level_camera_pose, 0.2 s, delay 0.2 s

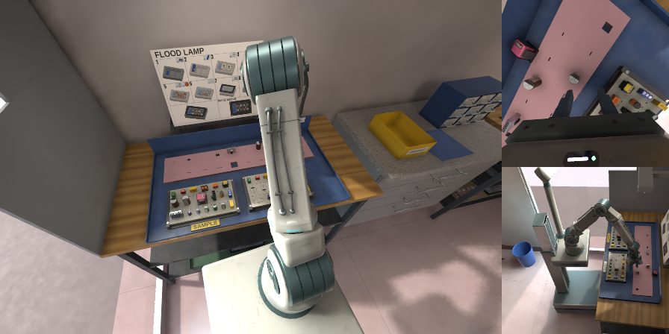R 123 635 601, 10 99 10, 78 -2 -62, 46. Base. Head -18 51. Camera 1531, 0 78 63, 100 0 0
R531659400510599510578498438046 B500500500 E500500

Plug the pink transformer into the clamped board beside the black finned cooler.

R522659431503596528600498498046 E501500
